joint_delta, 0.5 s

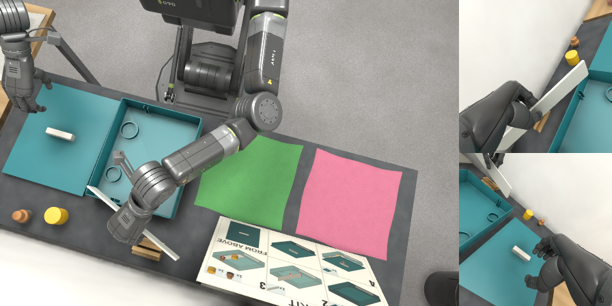R joints 77 77 -50 132 70 -84 51, 434 -300 150, 0 0 -100, 100 1 0, 47, tips 14 16 124, 21 78 125, 4 78 125, -12 79 122, -27 81 109. L joints 87 9 -54 58 56 -73 5, 695 19 127, 3 0 -100, -83 56 -3, 0, tips 15 -38 124, 20 -54 126, 4 -53 125, -13 -50 122, -28 -51 109. Torso joints 184. Base. Camera 685 261 982, -25 -5 -97, -23 97 0

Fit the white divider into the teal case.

R500500500500500500500501t500500500i500500500m500500500r500500500l500500500 L439532526652639458281499t499486495i500510497m500502499r500502499l500499500
